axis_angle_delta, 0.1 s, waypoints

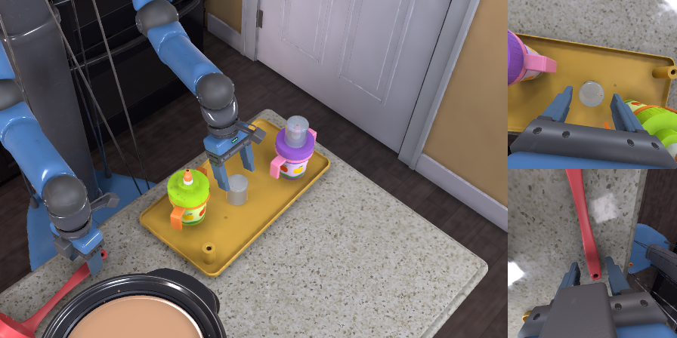R 500 -296 37, 0 0 -100, -99 -15 0, 50. L 588 64 85, 29 0 -96, 0 -100 0, 70. Base. Camera 1183 -583 1157, -41 49 -77, 73 68 4

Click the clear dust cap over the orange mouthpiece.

right position: 0.0 0.0 0.0; rotation: -0.32 -0.92 -0.22 0.7
left position: 0.0 0.0 -2.9; rotation: -0.60 0.65 0.47 0.8
base: 0.0 0.0 0.0
